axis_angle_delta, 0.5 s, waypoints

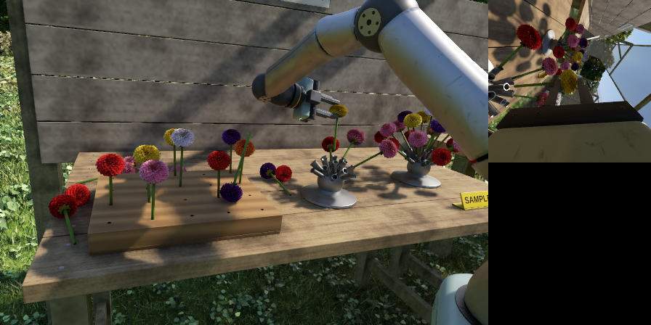R 474 -401 234, -64 -74 -23, 16 -41 90, 31. Base. Camera 205 537 349, 49 -82 -30, -84 -53 8

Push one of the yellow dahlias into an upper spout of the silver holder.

position: -0.4 1.1 -2.3; rotation: 0.53 -0.75 -0.39 0.1; gripper: 2.8
base: 0.0 0.0 0.0
